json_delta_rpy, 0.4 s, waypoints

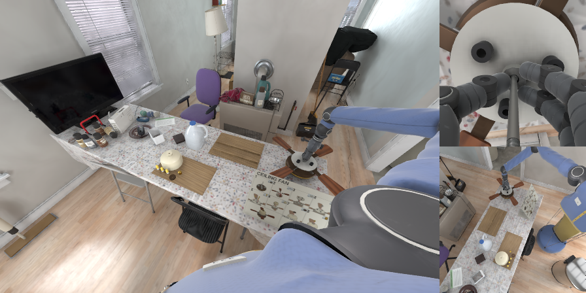R 514 -860 883, -1 1 -100, 49 -87 -1, 8, tips 0 -14 174, 15 17 177, -15 17 177. Base. Head -23 46. Camera 126 -41 1700, 64 -27 -72, -39 -92 0

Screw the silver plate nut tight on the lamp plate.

{"arm": {"position": {"x": -0.2, "y": 1.8, "z": -7.7}, "rotation": {"roll": -0.5, "pitch": -0.3, "yaw": -15.4}, "grip": 0.04, "thumb": {"thumb_x": 0.0, "thumb_y": 0.3, "thumb_z": 0.9}, "index": {"index_x": 0.0, "index_y": -2.7, "index_z": -1.0}, "middle": {"middle_x": 0.0, "middle_y": -2.9, "middle_z": -1.0}}, "head": {"pan": 0.1, "tilt": 0.0}}
